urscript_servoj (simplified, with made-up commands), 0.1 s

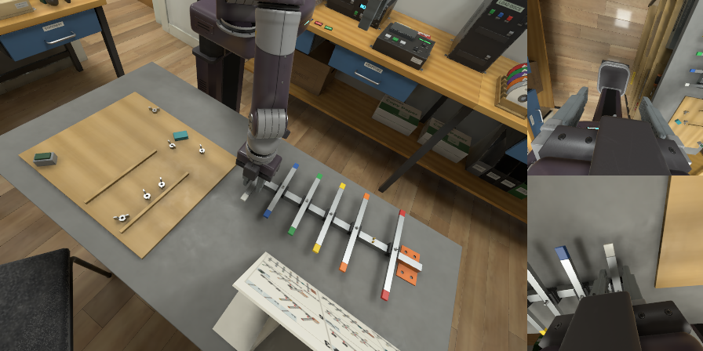R joints 45 36 38 85 0 21 39, 333 -465 40, 0 0 -100, -100 -9 0, 28. L joints -29 10 0 115 0 55 29, 350 25 321, 0 0 -100, 0 -100 0, 94. Torso joints 802. Base. Camera 479 -797 593, -20 54 -81, 82 55 16
right: servoj([0.7932, 0.6288, 0.6613, 1.4828, 0.0075, 0.3644, 0.6809])
right: rq_move(180)
left: servoj([-0.5131, 0.1719, 0.0072, 2.0027, -0.0012, 0.9594, 0.5138])
left: rq_move(0)
set_torso([0.802])
set_base([0.000, 0.000, 0.0000])

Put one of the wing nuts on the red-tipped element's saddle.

right: servoj([0.7941, 0.5910, 0.6615, 1.5104, 0.0045, 0.3681, 0.6823])
right: rq_move(187)
left: servoj([-0.5123, 0.1704, 0.0075, 2.0045, -0.0010, 0.9585, 0.5130])
